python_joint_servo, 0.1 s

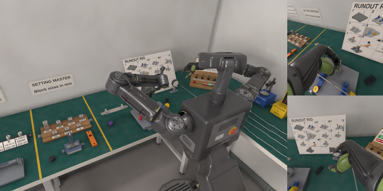R joints 102 75 -90 118 78 -49 80, 501 -229 202, 17 62 -76, 96 -27 0, 33, tips 15 14 124, 15 80 126, 6 43 74, -10 40 66, -21 39 59. L joints 119 31 -111 125 64 -82 153, 471 77 153, 31 -38 -87, -71 -71 6, 16, tips 16 -29 124, 24 -59 126, 6 -61 125, -10 -43 56, -22 -41 51. Torso joints 368. Base. Camera -450 653 882, 71 -41 -57, -49 -87 2
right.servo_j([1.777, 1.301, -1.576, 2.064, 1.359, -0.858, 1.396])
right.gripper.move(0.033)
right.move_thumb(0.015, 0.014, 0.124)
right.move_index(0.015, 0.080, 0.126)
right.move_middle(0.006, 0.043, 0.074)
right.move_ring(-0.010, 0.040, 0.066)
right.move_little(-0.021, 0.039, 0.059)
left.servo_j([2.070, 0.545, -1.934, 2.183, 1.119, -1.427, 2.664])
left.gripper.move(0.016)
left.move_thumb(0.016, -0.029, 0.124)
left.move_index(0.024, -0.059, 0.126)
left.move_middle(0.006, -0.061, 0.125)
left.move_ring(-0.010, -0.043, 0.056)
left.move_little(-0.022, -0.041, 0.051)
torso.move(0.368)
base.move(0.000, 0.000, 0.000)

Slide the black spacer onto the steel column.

right.servo_j([1.777, 1.300, -1.576, 2.063, 1.359, -0.858, 1.395])
right.move_index(0.015, 0.080, 0.125)
left.servo_j([2.059, 0.541, -1.942, 2.180, 1.110, -1.424, 2.668])
left.gripper.move(0.001)
left.move_thumb(0.017, -0.045, 0.119)
left.move_index(0.022, -0.048, 0.122)
left.move_middle(0.006, -0.054, 0.122)
left.move_ring(-0.010, -0.042, 0.056)
left.move_little(-0.021, -0.041, 0.051)
